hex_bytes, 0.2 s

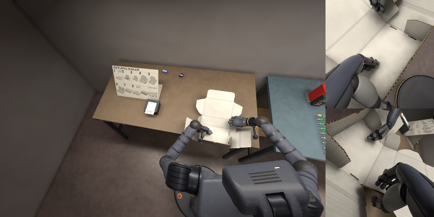R 445 1119 395, 5 98 20, -97 0 23, 24, tips 15 27 124, 21 66 125, 4 66 125, -13 66 122, -28 68 109. L 213 1138 307, 5 87 -50, -65 -35 -67, 96, tips 15 10 123, 21 -106 124, 4 -106 125, -13 -107 121, -28 -103 103. Base. Camera 2022, -9 89 45, 99 10 0

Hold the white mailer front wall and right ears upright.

7FB820800800800800D6B8007F48008007E68018007DC8018007E38017FE7E48008008008008008008001B3800800800800800800800800800800800800800800800800800800
